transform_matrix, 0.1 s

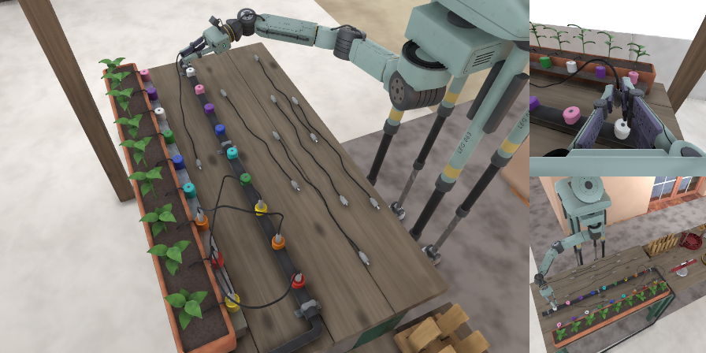R 711 -533 112, 96 20 -18, 21 -97 8, 11. Base. Camera 932 579 841, -26 -57 -78, -91 41 0
matrix: 0.158 0.215 0.964 0.711 0.112 -0.974 0.198 -0.533 0.981 0.077 -0.177 0.112; gripper: 0.011
base: 0.000 0.000 0.000

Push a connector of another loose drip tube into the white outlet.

matrix: 0.048 0.105 0.993 0.697 0.031 -0.994 0.104 -0.548 0.998 0.026 -0.051 0.106; gripper: 0.000
